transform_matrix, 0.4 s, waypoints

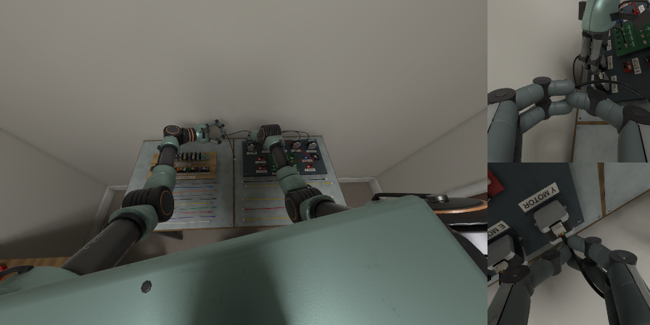R 654 -188 104, 54 13 -83, 42 82 40, 0, tips 0 -5 145, 12 7 147, -12 4 146. L 653 -42 217, 24 -91 -35, -80 2 -60, 0, tips 0 6 129, 12 -3 130, -12 -3 130. Base. Camera 120 -15 812, 50 -11 -86, -22 -98 0
right matrix: -0.734 0.419 0.535 0.654 0.561 0.817 0.130 -0.188 -0.383 0.396 -0.835 0.104; gripper: 0.000; thumb: 0.000 -0.005 0.145; index: 0.012 0.007 0.147; middle: -0.012 0.004 0.146
left matrix: -0.554 -0.797 0.243 0.653 -0.423 0.018 -0.906 -0.042 0.718 -0.604 -0.347 0.217; gripper: 0.000; thumb: 0.000 0.006 0.129; index: 0.012 -0.003 0.130; middle: -0.012 -0.003 0.130
base: 0.000 0.000 0.000

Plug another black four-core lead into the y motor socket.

right matrix: -0.740 0.412 0.531 0.654 0.554 0.822 0.133 -0.188 -0.382 0.393 -0.837 0.105; thumb: 0.000 -0.001 0.143; index: 0.012 0.002 0.145; middle: -0.012 0.003 0.145
left matrix: -0.553 -0.797 0.243 0.653 -0.418 0.013 -0.908 -0.041 0.720 -0.604 -0.340 0.217; gripper: 0.001; thumb: 0.000 -0.008 0.118; index: 0.012 0.010 0.122; middle: -0.012 0.009 0.122
